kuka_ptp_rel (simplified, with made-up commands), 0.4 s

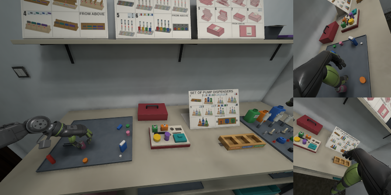R joints 120 72 -58 113 -81 114 -137, 332 -334 464, -1 0 -100, 100 0 -1, 96, tips 15 -12 123, 21 106 124, 4 106 125, -13 107 122, -28 104 102. L joints 63 97 -76 110 112 -46 -40, 380 407 125, 0 -1 -100, -75 66 -1, 24, tips 15 -27 124, 24 -66 126, 6 -66 125, -10 -40 66, -22 -38 59. Torso joints 462. Base. Head 10 30. Camera 110 16 606, 85 15 -50, 17 -99 0

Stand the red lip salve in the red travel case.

R: PTP_REL {A1 0.05, A2 -0.07, A3 0.01, A4 -0.09, A5 0.00, A6 0.07, A7 -0.01}
L: PTP_REL {A1 5.08, A2 5.76, A3 -7.47, A4 -14.84, A5 15.05, A6 -9.70, A7 -25.82}
L: GRIP(24.6)
